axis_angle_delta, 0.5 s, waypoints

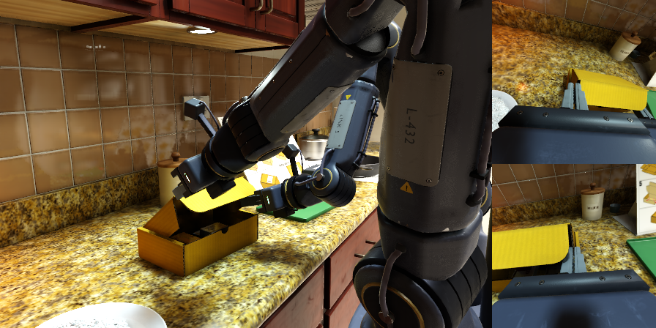R 462 -70 95, 95 -11 -30, -13 -99 -2, 2. L 455 150 172, 83 -19 -53, -12 -98 16, 3. Base. Camera 5 635 341, 54 -82 -19, -84 -54 -2

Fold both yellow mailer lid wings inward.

right position: 0.0 0.0 0.0; rotation: 0.23 -0.96 0.13 0.3; gripper: 0.0
left position: 3.2 -2.8 1.3; rotation: -0.31 0.92 -0.22 11.7; gripper: 0.0
base: 0.0 0.0 0.0
